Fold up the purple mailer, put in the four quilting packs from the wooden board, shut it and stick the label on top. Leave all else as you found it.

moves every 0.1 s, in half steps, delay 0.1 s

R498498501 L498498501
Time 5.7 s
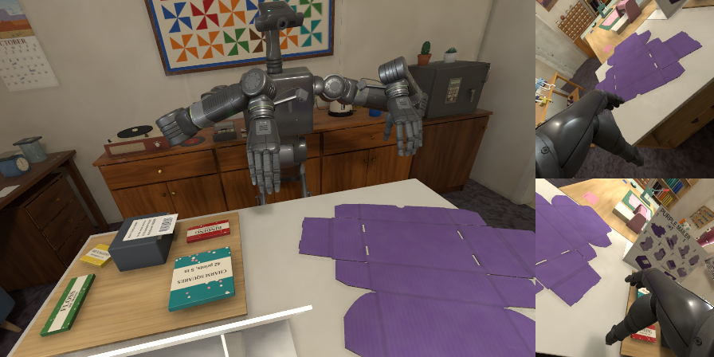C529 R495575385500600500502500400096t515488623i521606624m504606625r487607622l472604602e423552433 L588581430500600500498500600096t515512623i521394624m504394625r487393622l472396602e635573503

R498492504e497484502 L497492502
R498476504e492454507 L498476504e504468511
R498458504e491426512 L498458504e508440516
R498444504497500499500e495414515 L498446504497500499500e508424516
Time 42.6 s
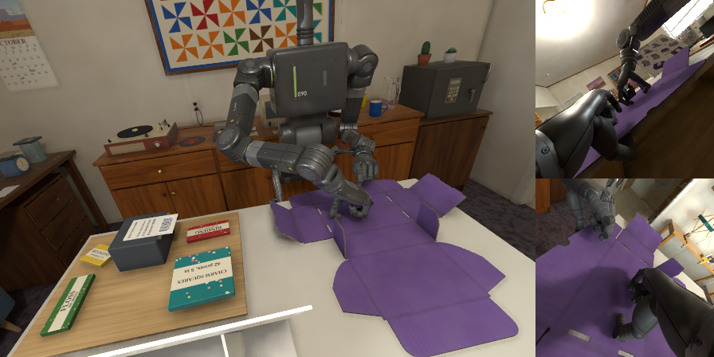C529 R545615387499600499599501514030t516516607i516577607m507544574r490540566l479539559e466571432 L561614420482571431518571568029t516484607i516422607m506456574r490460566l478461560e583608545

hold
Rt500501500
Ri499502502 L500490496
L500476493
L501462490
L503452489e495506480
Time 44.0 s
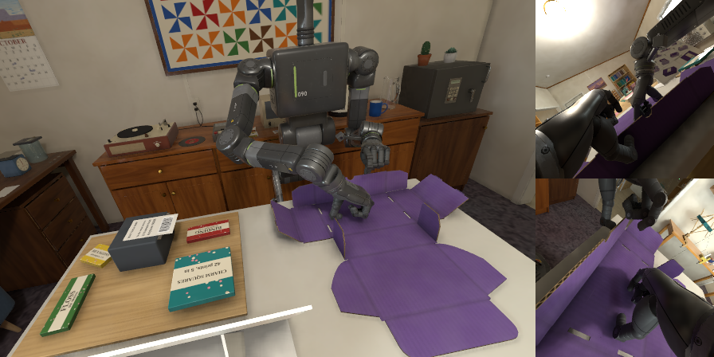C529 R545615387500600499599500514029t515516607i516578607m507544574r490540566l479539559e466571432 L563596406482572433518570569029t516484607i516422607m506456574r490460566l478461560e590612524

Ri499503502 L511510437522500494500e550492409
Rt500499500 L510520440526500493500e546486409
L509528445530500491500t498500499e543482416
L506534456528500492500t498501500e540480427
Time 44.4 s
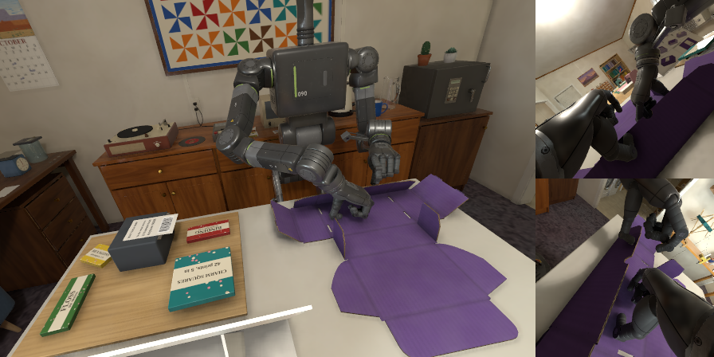C529 R545615387500600499599500514029t515516607i516578607m507544574r490540566l479539559e466571432 L565599396485583446521556580027t516482606i516422607m506456574r490460566l478461560e599610506

Rt501499501 L506532471522500494500e536482451
L506530487514500496500t499502500e528488476
Ri499502503 L505532492508500498500e522492494
L504538495508500498500e521496499
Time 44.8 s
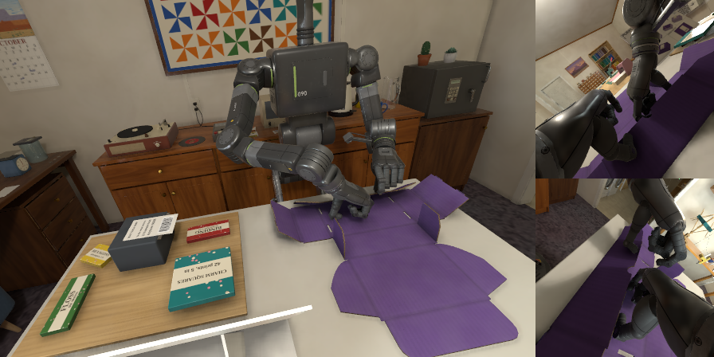C529 R545615387500600499599500514029t515517607i516578607m507544574r490540566l479539559e466571432 L565602393488588454522548585026t516481606i516422607m506456574r490460566l478461560e605607499

Rt501498500 L504536495t499504501e515498502
Lt499506501
Ri499502502 Lt499509502
Lt499510502
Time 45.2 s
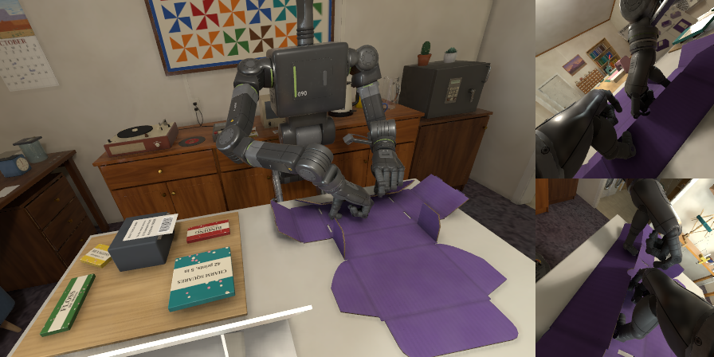C529 R545615387500600499599500514030t516516607i516578608m507544574r490540566l479539559e466571432 L565603393488589456523546586024t515478606i516422607m506456574r490460566l478461560e607606498

Lt500511502
Rt501499500 Lt500512501
Lt500513501
Lt500513501
Lt500513500
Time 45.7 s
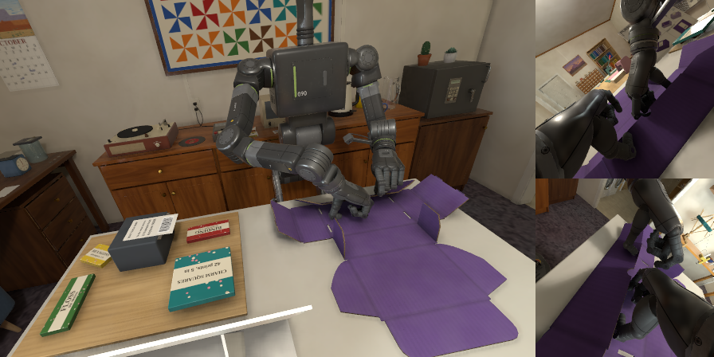C529 R545615387500600499599500514030t516516607i516578608m507544574r490540566l479539559e466571432 L565603393488589456523546586026t516480607i516422607m506456574r490460566l478461560e607606498

Lt500514500
hold
Lt500514499
Lt501515499
hold
Ri500501502
Lt501515498
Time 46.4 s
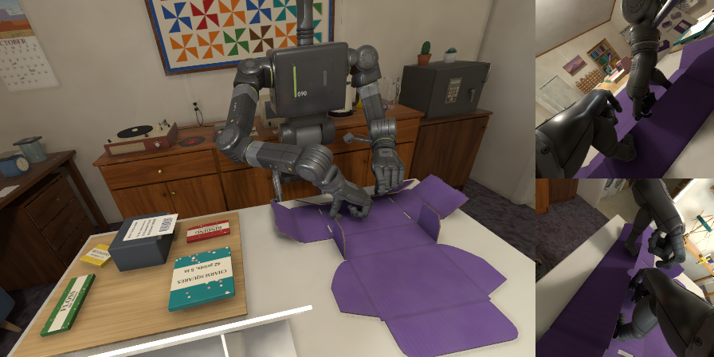C529 R545615387500600499599500514030t516516607i516578608m507544574r490540566l479539559e466571432 L565602392488589455523546586027t516482608i516422607m506456574r490460566l478461560e607606497

Lt501516498
hold
Lt500511497
Ri500501501 L504532495t499508496
